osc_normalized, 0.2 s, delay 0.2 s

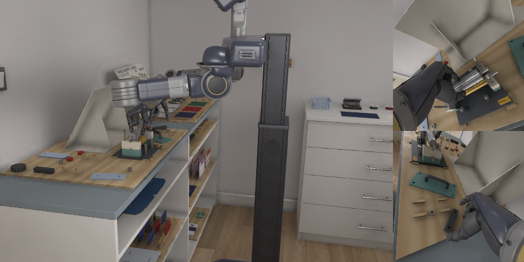R 461 -374 62, -13 11 -98, 65 76 0, 59, tips 15 -4 124, 15 97 125, 6 44 74, -10 40 66, -21 39 60. L 444 -6 102, 0 -1 -100, -100 3 0, 14, tips 16 -26 124, 15 -66 125, 7 -45 63, -10 -43 56, -22 -42 51. Base. Camera -134 1541 569, 20 -94 -27, -98 -21 1

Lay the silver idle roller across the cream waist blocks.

[0.000, 0.000, 0.000, 0.000, 0.000, 0.000, -0.23, 0.000, 0.000, 0.000, 0.000, 0.000, 0.000, 0.000, 0.000, 0.000, 0.000, 0.000, 0.000, 0.000, 0.000, 0.000, -0.001, 0.000, -0.030, 0.000, 0.000, 0.000, 1.00, 0.000, 0.000, 0.000, 0.000, -0.006, 0.000, 0.000, 0.000, 0.000, 0.000, 0.000, 0.000, 0.000, 0.000, 0.000, 0.000, 0.000, 0.000]
